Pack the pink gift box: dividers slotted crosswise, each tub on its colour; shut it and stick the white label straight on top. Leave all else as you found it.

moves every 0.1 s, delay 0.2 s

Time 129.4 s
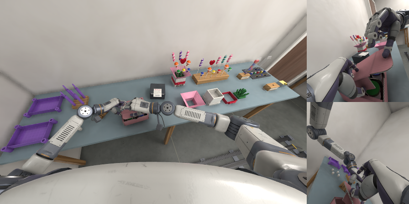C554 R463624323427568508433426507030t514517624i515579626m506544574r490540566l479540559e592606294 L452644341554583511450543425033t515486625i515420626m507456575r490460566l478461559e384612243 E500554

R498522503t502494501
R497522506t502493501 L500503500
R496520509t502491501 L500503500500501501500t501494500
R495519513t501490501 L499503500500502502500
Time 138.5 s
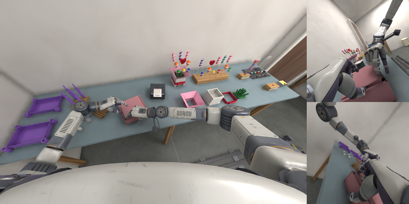C554 R463652327446584506417446511039t515508625i514580626m506544574r490540566l479540559e585600303 L448644343563577513433562458032t516486624i515421626m507456575r490460566l478461559e391617250 E500554

R499513501 Lt497504500
R500513501i500499500
R499513501
R498513501i501495500 Lt499503500
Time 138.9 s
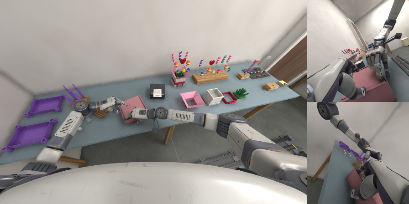C554 R463655328445583506417445511034t515514625i515582625m506544574r490540566l479540559e583607298 L448644343563577513433561458033t515487624i515421626m507456575r490460566l478461559e390617250 E500554

hold
R497510501i501493501 Lt499502501
R497508501i501491501
R498502500 L499504502
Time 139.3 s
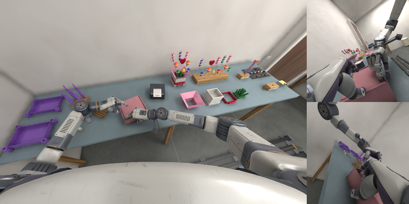C554 R463656328444582507418443511035t515514625i515584625m506544574r490540566l479540559e583610295 L448644343563577513433561458033t514487624i515421626m507456575r490460566l478461559e390617250 E500554

R499497500499500497500i501491501e502480518 L499502502t499502500
R501488501498502498500i501491500 L499499501t499503500
R505480503498505500500 L499496500
R513473508497510504500 L497493499
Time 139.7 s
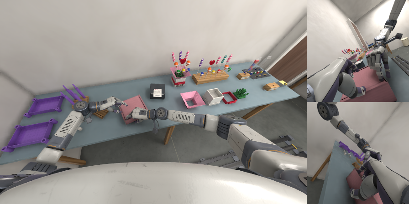C554 R463655327445583507418444511033t515514625i515580626m506544574r490540566l479540559e584607297 L448644343563577513433562458031t515485625i515421626m507456575r490460566l478461559e391617250 E500554

R521473513496516507500i500504500 L495490498t500500499
R530477521495521510500i499505500 L493488498501497501500t501498500
R537482528494525512500i499505500 L492488499501493502500
R543490533494527514500 L493488504502488504500
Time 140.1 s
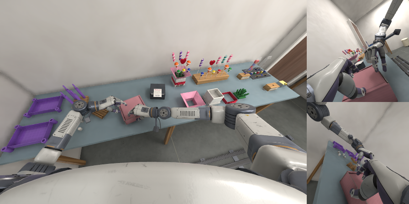C554 R467647330442581510422442523030t515514625i516574625m506544574r490540566l479540559e589594304 L447641342563577513433562458034t514488625i515421626m507456575r490460566l478461559e390616249 E500554

R545494535496528515500 L495487509503482506500
R547500536498528515500 L498486516503477508500
R547505536499529515500 L499486520503474509500
R545512535500529515500 L500486521503475508500
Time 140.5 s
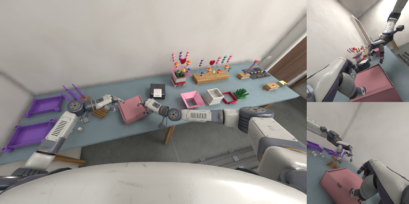C554 R482641342435572525446433550032t515514625i515579625m506544574r490540566l479540559e601595296 L444637344556579523437560450032t515486625i515421626m507456575r490460566l478461559e387614244 E500554

R541517532502528515500 L502488518503478507500
R535520528503526513500 L502491513502483505500
R528521522503522511500 L501494508502488504500
R518518515502517508500 L500498504501493502500
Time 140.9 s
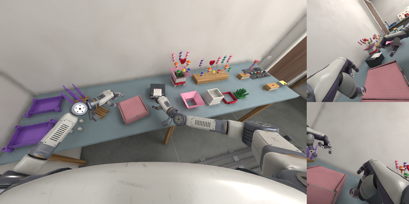C554 R499644356436559549482426565032t515514625i515579625m506544574r490540566l479540559e604604285 L443632352537583541449555434032t515486625i515421626m507456575r490460566l478461559e382610242 E500554

R510515509502512506500
R504508504501507503500
hold
hold
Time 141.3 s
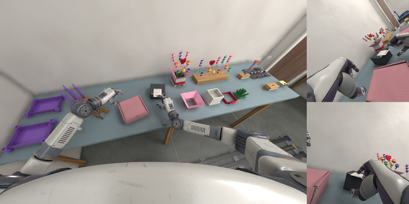C554 R508650364443550566506423564032t515514625i515579625m506544574r490540566l479540559e599611281 L443630354529584546455555429032t515486625i515421626m507456575r490460566l478461559e386614241 E500554

hold
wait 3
R500500499
hold
hold
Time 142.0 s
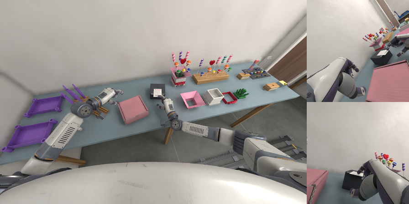C554 R508651364445549567509423563032t515514625i515579625m506544574r490540566l479540559e598612281 L443630354529584546455555429032t515486625i515421626m507456575r490460566l478461559e386614241 E500554

hold
R500498502t499505500i500495500
R499497503501500500500t500502500i500496500
R499494506t500507499i501494499m500500499r500501499
R498493508t500505500i500495500m500500499
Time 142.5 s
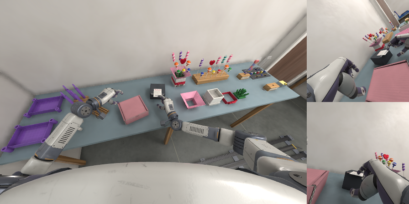C554 R508651364445549567509423563029t515516625i515577625m506544574r490540566l479540559e598612280 L443630354529584546455555429032t515486625i515421626m507456575r490460566l478461559e386614241 E500554

R498492511i500495500m500499500
R497493513501500500500t500504500m500500501
R498495513t500504500i500495500r500500501e495497509
R498497512t500502500i500499500e495497509
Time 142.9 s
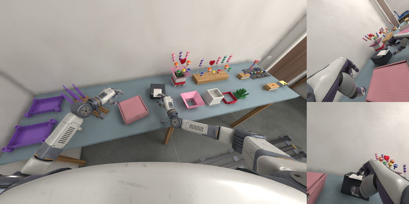C554 R508648367444549568509423563021t515521625i515571625m506543574r490541566l479540559e598612282 L443630354529584546455555429032t515486625i515421626m507456575r490460566l478461559e386614241 E500554

R498499509t500506499i500494499m500500499r500500499
R499500506t500502500i500498500m500500499r499500500
R500500503t500506499i500494499m500500498r500500499l500500499
Rt500501500i500499500m500500501r500500501l500499500
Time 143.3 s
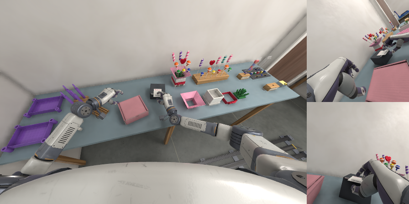C554 R507647371444548568509422562014t515526624i515567625m506543574r490541566l479540559e596611285 L443630354529584546455555429032t515486625i515421626m507456575r490460566l478461559e386614241 E500554

Rt500499500i500501500m500500501
hold
hold
Rt500504500i500497500
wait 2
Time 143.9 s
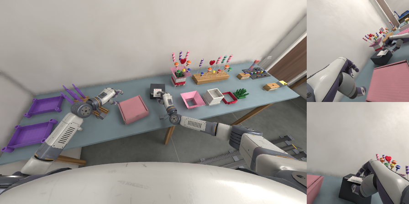C554 R507647372445548568509422562014t515526624i515567625m506543574r490540566l478539559e595611285 L443630354529584546455555429032t515486625i515421626m507456575r490460566l478461559e386614241 E500554

Rt500504500i500497500
Ri500497500
Rt500503500i500497500
Rt500504500i500496500
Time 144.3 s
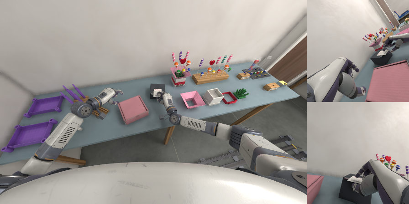C554 R507647372445548568509422562006t515532624i516563625m506543574r490540566l478539559e595611285 L443630354529584546455555429032t515486625i515421626m507456575r490460566l478461559e386614241 E500554

Ri500496500
Rt499504500i500496500
Rt499504500i500496500
Rt500504500i501496500
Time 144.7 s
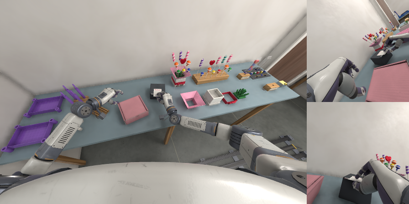C554 R507647372445548568509422562000t515536624i516559625m506543574r490540566l478539559e595611285 L443630354529584546455555429032t515486625i515421626m507456575r490460566l478461559e386614241 E500554

Rt500504500i500496500
Rt500504500i500496500
Ri500497500
Rt501504498i501496498m500500499r500500499
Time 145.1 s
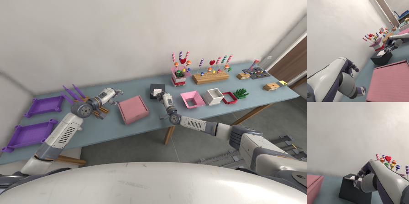C554 R507647372445548568509422562000t515540624i516555626m506543574r490540566l478539559e595611285 L443630354529584546455555429032t515486625i515421626m507456575r490460566l478461559e386614241 E500554

Ri501495498m500500497r500500497l501501498
R499500501t501507498i501493498
R500499501m500500497r500500497l501500497
R500496502m500500497r500500497l500500498
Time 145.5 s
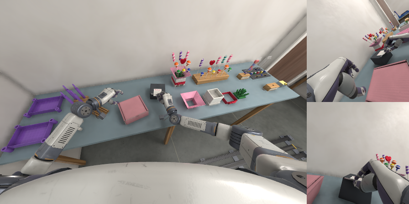C554 R507647372445548568509422562000t515540624i516554625m506543572r490540565l479539558e595611285 L443630354529584546455555429032t515486625i515421626m507456575r490460566l478461559e386614241 E500554

R500494504i501493498m500500497l500500498
R500491506m500500497r500500497l500501498
R500488507r500501498
R500484509t500504499i501495498
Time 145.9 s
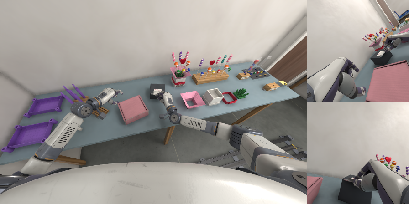C554 R507645373445548568509422562000t515542624i516553626m506543569r490540562l479539555e596610286 L443630354529584546455555429032t515486625i515421626m507456575r490460566l478461559e386614241 E500554

R500482509
R499481510
R499480509
R495479506500497501500
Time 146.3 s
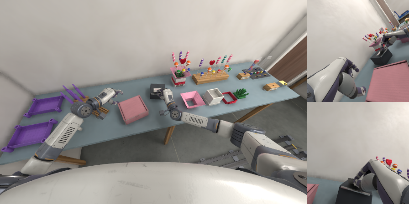C554 R507639376445548568509422562000t515542625i516553626m507543567r490541560l479540554e597608287 L443630354529584546455555429032t515486625i515421626m507456575r490460566l478461559e386614241 E500554

R488480498500494501500e504490508
R478482489500491500500
R467485479500488500500
R457490471500485500500
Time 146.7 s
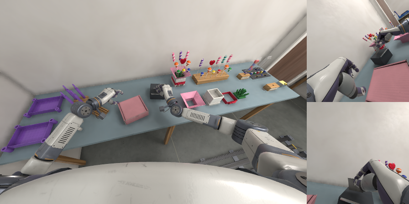C554 R504631377441547565506422562000t515542625i516553626m507543567r490541560l479540554e598606289 L443630354529584546455555429032t515486625i515421626m507456575r490460566l478461559e386614241 E500554

R451494465500484500500
R448500462500483500500
R447505461500483500500e480506508
R450509464500484500500e479506508
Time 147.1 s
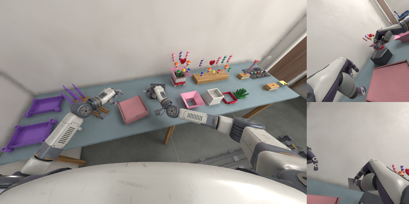C554 R487628365430548553494422562000t515542625i516553626m507543567r490541560l479540554e596605291 L443630354529584546455555429032t515486625i515421626m507456575r490460566l478461559e386614241 E500554

R457511469500485500500e479505508
R467512476500487500500
R477510484500490500500
R487507491500494500500
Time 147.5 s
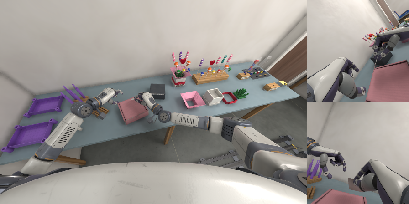C554 R469631352421548538482422560000t515542625i516553626m507543567r490541560l479540554e588608294 L443630354529584546455555429032t515486625i515421626m507456575r490460566l478461559e386614241 E500554

R494503496
hold
R500500500
hold
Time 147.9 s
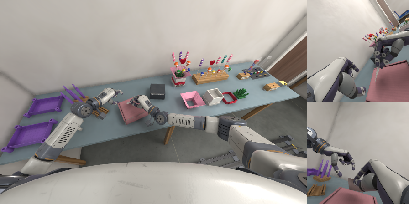C554 R464634348418548532477422558000t515542625i516553626m507543567r490541560l479540554e584608295 L443630354529584546455555429032t515486625i515421626m507456575r490460566l478461559e386614241 E500554

hold
R500502500 L502501502
R500504500499501501500 L505502504
R499508500499502502500 L511505508
R499510500499503503500 L515508511
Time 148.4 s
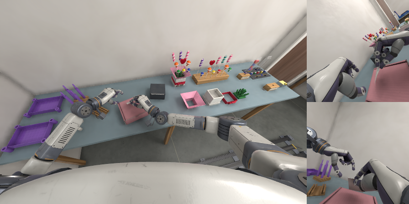C554 R464634348418548532477422558000t515542625i516553626m507543567r490541560l479540554e584608295 L443630355529584546455555429032t515486625i515421626m507456575r490460566l478461559e386614241 E500554

R499512499499503502500 L520510515
R501513498499502502500 L522511517499499501500
R502513496 L524511517
R503513495 L523510516
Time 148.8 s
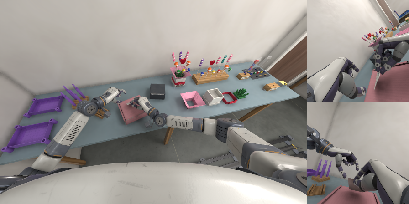C554 R464637348418546534481422560000t515542625i516553626m507543567r490541560l479540554e582611293 L449633358529584546455555429032t515486625i515421626m507456575r490460566l478461559e391618245 E500554

R503512495 L519510513
R502511495 L514507509
R502510495 L509508504
R501509496 L505508500
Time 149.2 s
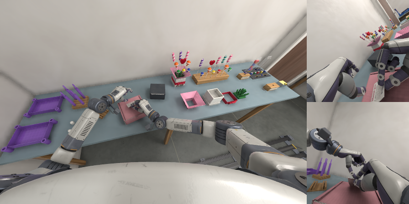C554 R465642346418545534483422561000t515542625i516553626m507543567r490541560l479540554e582612292 L457637365529584546455554428032t515486625i515421626m507456575r490460566l478461559e400623252 E500554

R501507497 L503510496
R501505499 L503512495
L503512495
R500501500 L502511496
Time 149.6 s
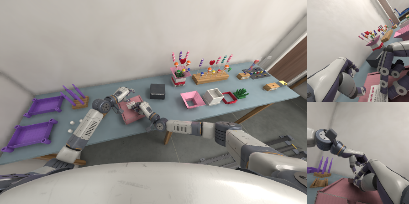C554 R465645345418545534483422561000t515542625i516553626m507543567r490541560l479540554e581613291 L460640365528584546455554428032t515486625i515421626m507456575r490460566l478461559e402624252 E500554

L502509495
L502507495
L503505493
L504504492t501502500
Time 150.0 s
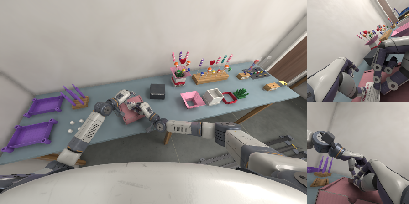C554 R465646345418545534483422561000t515542625i516553626m507543567r490541560l479540554e581614291 L461644363528584546456554429032t515486625i515421626m507456575r490460566l478461559e403625250 E500554

L505503491500500500500
L505503491t502505500
L504503493t502506500
L503502495t502507500
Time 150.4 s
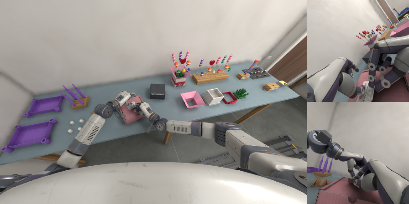C554 R465646345418545534483422561000t515542625i516553626m507543567r490541560l479540554e581614291 L462645361528584546455554429028t514482624i515421626m507456575r490460566l478461559e404626248 E500554

Lt502508500
hold
Lt503508501
Lt503509501
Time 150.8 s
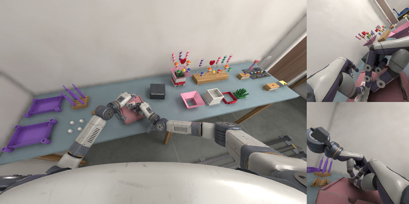C554 R465646345418545534483422561000t515542625i516553626m507543567r490541560l479540554e581614291 L463645359528584546455554429029t514483624i515421626m507456575r490460566l478461559e404626246 E500554

hold
Rt500502499i500497499 Lt504510501
Rt499500500i500500501
Rt500498500i500502500
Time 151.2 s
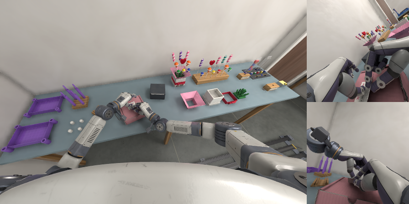C554 R465646345418545534483422561000t515542625i516553626m507543567r490541560l479540554e581614291 L463645359528584547455554429030t514484624i515421626m507456575r490460566l478461559e404626246 E500554

Rt500496500i500504500 Lt504510500
Rt500491500i499508499m500500502r500500502l500500501
Rt500491500i499506500l500499502 Lt503510500
Rt500492499m500501504l500499504 Lt503510500
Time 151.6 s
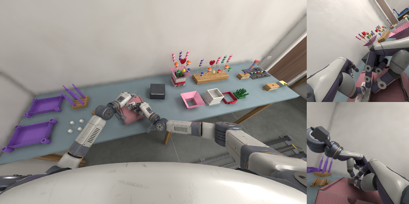C554 R465646345418545534483422561000t515540625i516555626m507543567r490541560l479540554e581614291 L463645359528584547455554429030t515484624i515421626m507456575r490460566l478461559e404626246 E500554

Rr500500502l500499504
Rm500500502 Lt502510500
Rm500500502r499500502
R501500499t501501500r499500502
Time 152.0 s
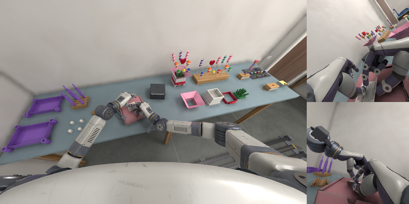C554 R465646345418545534483422561008t515530624i516561626m507544571r491541562l479539558e581614291 L463644359528584546455554429032t516486624i515421626m507456575r490460566l478461559e404626246 E500554

R502500498t501502501m500500502e502498501
R502500497t501503501r500500502e503498501
R502500497t501503500r500499501 Lt501509501
R502500496t501504500 Lt500509501
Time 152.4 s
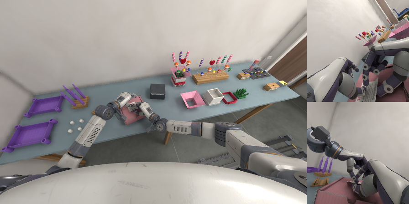C554 R466646344418545534483422561008t515529624i516561626m507544573r490541565l478539559e581613291 L463644359528584546455554429032t516486624i515421626m507456575r490460566l478461559e405626246 E500554

R502500495
R502500495 Lt499509500
R502500495t502503499 Lt498508500
R503499495
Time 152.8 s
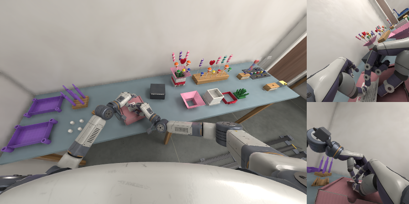C554 R466646343418545534483422561006t514531625i516561626m507544574r490540566l478539559e582613291 L463644359529584546456554429033t517487625i515421626m507456575r490460566l478461559e405626246 E500554

R505499494t500500499 Lt497508500
R505499493t499499500
R506500492 Lt497507499
R505502494
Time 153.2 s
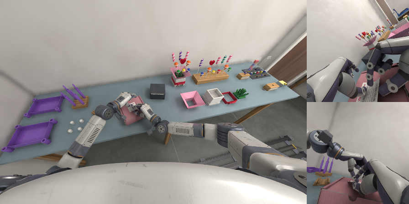C554 R467646341418545534483422560003t516534624i516561626m507544574r490540566l478539559e584613290 L463644359529584546456554429033t517487625i515421626m507456575r490460566l478461559e404626246 E500554

R504505495 Lt496507499
R502506497 L500505500
R501506499 L500505498
R500505501 L502505495t496507500
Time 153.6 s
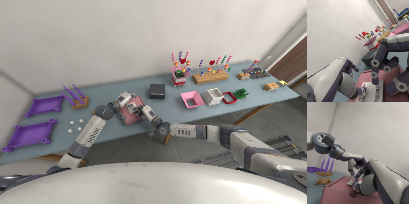C554 R469646339418545534483422561004t515533624i516561626m507544574r490540566l478539559e586614288 L463644359529584546456554429033t516487624i515421626m507456575r490460566l478461559e405626246 E500554

L503504492t497507500
L505504489
Rt499498501 L507504486t501509501
Rt499497501 L508503484
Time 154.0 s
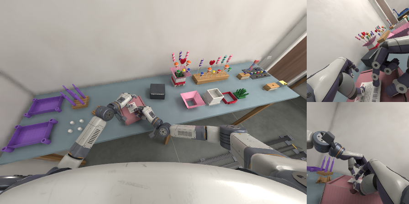C554 R470648338418545534483422561002t516535624i516561626m507544574r490540566l478539559e586614288 L464645357528584546456554429031t512485624i515421626m507456575r490460566l478461559e405627244 E500554

L508502484t504509501
R500499500t498496501 L506500487t505508501
R500496500 L505497491t506508500
R500493500t498496500 L504494494t505506500
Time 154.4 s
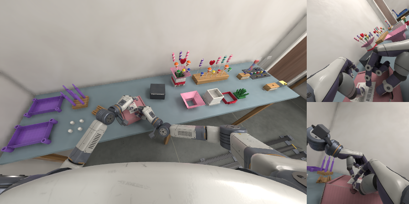C554 R470648338418545534483422561003t516535624i516561626m507544574r490540566l478539559e586614288 L467644352528584546455554429033t511487624i515421626m507456575r490460566l478461559e407628240 E500554

R500490501t500499500 L503491497t504504500
R500491500t501501500 L501490499t501497500
R500492500t501502500 L500492500t499493500
Lt498493500
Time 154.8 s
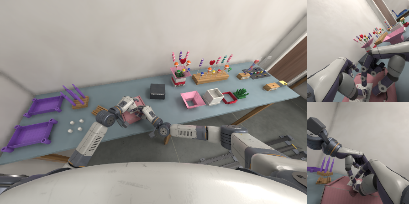C554 R470646338418545534483422561006t514531625i516561626m507544574r490540566l478539559e587614287 L468642349528584546455554429039t517494625i515421626m507456575r490460566l478461559e409629237 E500554

hold
hold
hold
R504496502t500489500i499511500 L495497497t500509500i500490500
